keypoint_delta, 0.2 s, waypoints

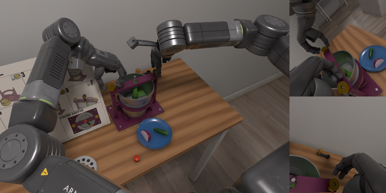R 55 469 556, 0 100 0, -6 0 100, 35, tips 11 21 124, 24 71 125, 5 71 125, -10 40 59, -22 41 53. L -103 467 472, 0 100 0, -93 0 -36, 36, tips 20 -21 125, 24 -72 126, 7 -72 125, -10 -41 60, -22 -40 54. Base. Camera 666, 2 75 67, 100 -2 0

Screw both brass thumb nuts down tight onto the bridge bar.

R499483509503499495498499503t502500501i500501500m500501500r500500504l501499505 L495476496498500500504498509t496500500i500499500m500499501r500500501l500501503 B500500500
